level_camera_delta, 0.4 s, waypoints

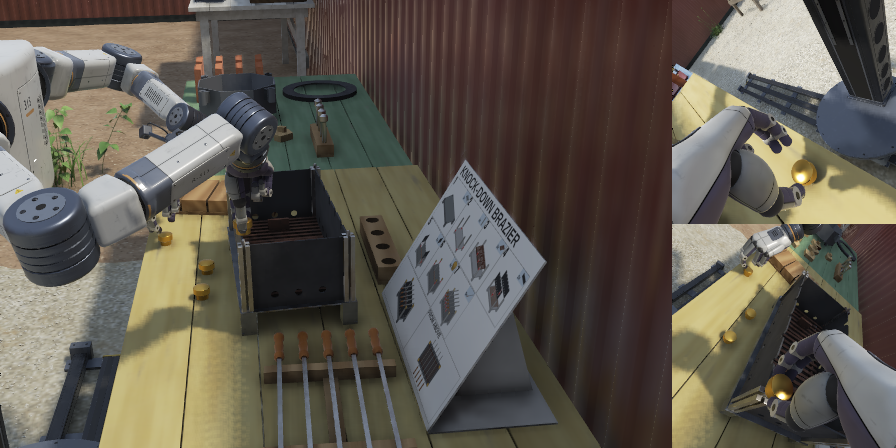R -164 520 1232, 0 100 0, -12 0 99, 23, tips 15 30 124, 24 68 125, 7 69 125, -10 42 56, -22 42 51. L -385 677 1606, 0 100 0, 39 0 92, 45, tips 15 -17 124, 24 -78 125, 6 -77 125, -10 -41 66, -21 -39 60. Base. Camera 732, -1 39 92, 100 2 0

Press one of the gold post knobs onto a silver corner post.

R500507497500500500485t503529489i498484495m499484494r500500500l500500500 L501500500500500500499t500500500i500500500m500500500r500500500l500500500 B500500500
